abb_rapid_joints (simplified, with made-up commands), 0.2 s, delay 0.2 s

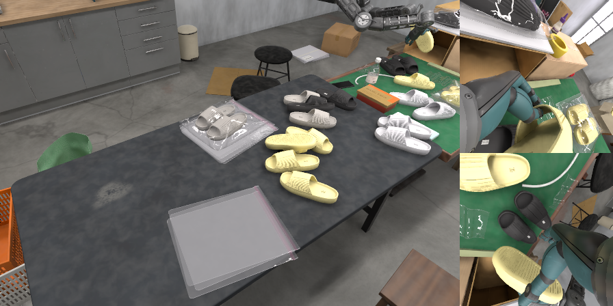R joints 52 12 -35 62 75 -95 155, 626 -16 260, 22 91 -36, -60 -16 -79, 96, tips 15 -25 116, 21 117 119, 4 119 118, -12 119 115. L joints 17 13 -20 101 4 -62 113, 652 133 226, 59 -67 -45, -52 -74 42, 2, tips 14 -32 124, 21 -47 124, 4 -51 124, -13 -48 122. Torso joints 385. Base. Camera 819 -2374 1053, -44 59 -68, 80 60 1
T_ROB_R: MoveAbsJ [52.4,11.6,-34.8,61.9,75.2,-95.1,155.3], v10, fine, tool0;
T_ROB_R: g_MoveTo 96.0;
T_ROB_R: Set_thumb [14.7,-25.5,116.1];
T_ROB_R: Set_index [20.6,116.9,119.1];
T_ROB_R: Set_middle [4.2,119.4,118.0];
T_ROB_R: Set_ring [-11.9,119.0,115.1];
T_ROB_L: MoveAbsJ [17.0,13.1,-20.0,100.8,4.0,-61.8,112.8], v10, fine, tool0;
T_ROB_L: g_MoveTo 1.6;
T_ROB_L: Set_thumb [14.1,-32.0,123.9];
T_ROB_L: Set_index [21.2,-46.7,124.3];
T_ROB_L: Set_middle [4.0,-50.7,124.3];
T_ROB_L: Set_ring [-12.7,-48.1,121.9];
Set_torso [385.1];
Set_base [0.0,0.0,0.0];

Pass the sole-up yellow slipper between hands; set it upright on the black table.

T_ROB_R: MoveAbsJ [54.7,18.1,-41.2,69.1,68.3,-96.0,151.4], v150, fine, tool0;
T_ROB_R: Set_thumb [15.2,-23.2,116.6];
T_ROB_R: Set_index [21.6,119.0,116.5];
T_ROB_R: Set_middle [4.3,117.9,118.6];
T_ROB_R: Set_ring [-11.8,118.9,115.3];
T_ROB_L: MoveAbsJ [20.8,14.7,-25.8,101.9,-3.9,-65.1,107.8], v150, fine, tool0;
T_ROB_L: g_MoveTo 0.0;
T_ROB_L: Set_thumb [17.6,-48.9,118.1];
T_ROB_L: Set_index [20.4,-41.1,121.4];
T_ROB_L: Set_middle [4.2,-48.4,123.2];
T_ROB_L: Set_ring [-11.8,-44.0,119.7];
Set_base [-0.1,-0.1,0.0];
